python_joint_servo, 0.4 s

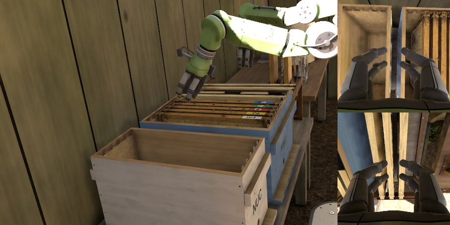R joints 20 3 65 30 39 -113 108, 561 -359 873, 9 1 -100, 0 -100 -1, 26, tips 18 -21 147, 18 21 147, -18 21 147, -18 -21 147. L joints 14 -24 73 62 37 -97 106, 576 290 936, 50 0 -87, 0 -100 0, 30, tips 18 23 147, 18 -23 146, -18 -23 147, -18 23 146. Torso joints 735. Base. Camera 73 1298 1276, 47 -82 -33, -88 -46 -13
right.servo_j([0.343, 0.045, 1.127, 0.529, 0.689, -1.977, 1.882])
right.gripper.move(0.026)
right.move_thumb(0.018, -0.021, 0.147)
right.move_index(0.018, 0.021, 0.147)
right.move_middle(-0.018, 0.021, 0.147)
right.move_ring(-0.018, -0.021, 0.147)
left.servo_j([0.250, -0.426, 1.271, 1.077, 0.641, -1.691, 1.848])
left.gripper.move(0.030)
left.move_thumb(0.018, 0.023, 0.147)
left.move_index(0.018, -0.023, 0.146)
left.move_middle(-0.018, -0.023, 0.147)
left.move_ring(-0.018, 0.023, 0.146)
torso.move(0.735)
base.move(0.000, 0.000, 0.000)

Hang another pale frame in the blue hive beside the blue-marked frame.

right.servo_j([0.384, 0.276, 0.849, 0.406, 0.585, -1.845, 1.772])
right.move_index(0.018, 0.020, 0.147)
left.servo_j([0.251, -0.428, 1.272, 1.078, 0.642, -1.692, 1.848])
left.move_index(0.018, -0.022, 0.146)
left.move_ring(-0.018, 0.022, 0.146)
